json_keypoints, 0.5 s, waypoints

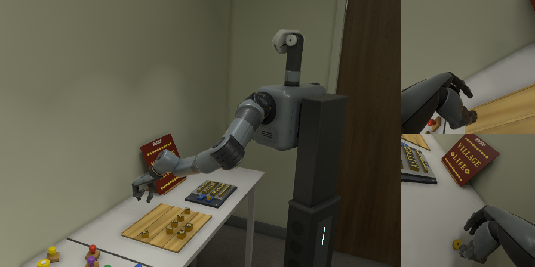R 638 -247 858, 0 0 -100, 59 81 -1, 32, tips 17 22 123, 26 71 124, 6 71 124, -13 40 67. L 366 530 934, 3 1 -100, -79 -61 -4, 16, tips 16 -24 123, 25 -68 125, 6 -44 75, -13 -40 66. Base. Camera -853 1256 1613, 73 -62 -27, -64 -77 2
{"right": {"points": [638.5, -246.5, 978.4, 622.6, -268.1, 858.6, 653.4, -225.9, 858.3], "thumb": [16.6, 22.1, 123.2], "index": [25.7, 70.9, 124.4], "middle": [5.6, 70.8, 124.4], "ring": [-13.1, 40.3, 66.8]}, "left": {"points": [361.6, 528.8, 1053.7, 351.4, 519.5, 933.1, 379.9, 541.3, 934.4], "thumb": [16.4, -23.7, 123.3], "index": [25.5, -68.5, 124.9], "middle": [5.6, -43.7, 74.7], "ring": [-13.1, -40.2, 66.5]}, "base": [0.0, 0.0, 0.000]}

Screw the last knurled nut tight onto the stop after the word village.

{"right": {"points": [635.0, -246.6, 934.8, 619.2, -268.2, 815.0, 649.9, -226.1, 814.7], "thumb": [16.7, 22.0, 123.2], "index": [25.5, 71.0, 124.4], "middle": [5.6, 70.6, 124.3], "ring": [-13.4, 40.8, 66.4]}, "left": {"points": [361.8, 528.7, 1053.7, 351.6, 519.4, 933.1, 380.1, 541.3, 934.4], "thumb": [16.4, -23.8, 123.3], "index": [25.3, -68.6, 124.9], "middle": [5.6, -43.6, 74.3], "ring": [-13.2, -40.5, 66.3]}, "base": [0.1, 0.0, 0.000]}
